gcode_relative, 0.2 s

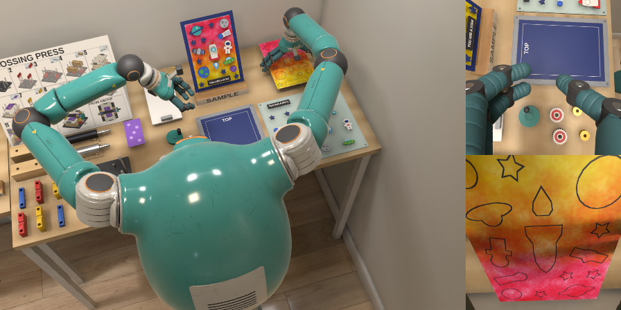R 606 -433 24, 11 0 -99, -1 100 0, 126, tips 0 -97 130, 12 96 133, -12 97 132. L 388 -33 218, 0 -58 -81, -100 0 0, 26, tips 0 22 145, 12 -21 146, -12 -21 146. Base. Camera -545 32 1381, 52 -10 -85, -26 -96 -4

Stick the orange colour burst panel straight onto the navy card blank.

T1 G91 G1 X0.1 Y0.0 Z-7.7
T2 G91 G1 X0.0 Y0.0 Z0.0 A0.0 B0.0 C0.0 S26.1
